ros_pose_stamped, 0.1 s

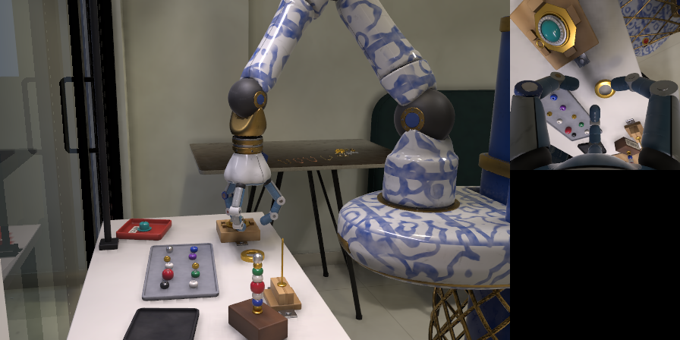R 403 -36 56, 0 -1 -100, -52 86 -1, 50, tips 0 -33 135, 29 17 135, -29 16 134. Base. Camera 550 915 385, -16 -96 -22, -99 17 0
pose: {position: {x: 0.4026, y: -0.0365, z: 0.0563}, orientation: {x: 0.268, y: -0.963, z: 0.005, w: 0.002}}
gripper: {position: 0.0504}
thumb: {thumb_x: 0.0000, thumb_y: -0.0334, thumb_z: 0.1346}
index: {index_x: 0.0286, index_y: 0.0168, index_z: 0.1345}
middle: {middle_x: -0.0287, middle_y: 0.0165, middle_z: 0.1343}
base: {forward: 0.0000, left: 0.0000, turn_left: 0.000}

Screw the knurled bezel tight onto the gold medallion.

pose: {position: {x: 0.3996, y: -0.0037, z: 0.0395}, orientation: {x: 0.265, y: -0.964, z: 0.001, w: 0.000}}
gripper: {position: 0.0512}
thumb: {thumb_x: 0.0000, thumb_y: -0.0333, thumb_z: 0.1346}
index: {index_x: 0.0288, index_y: 0.0170, index_z: 0.1347}
middle: {middle_x: -0.0297, middle_y: 0.0163, middle_z: 0.1344}
base: {forward: 0.0002, left: -0.0001, turn_left: 0.000}
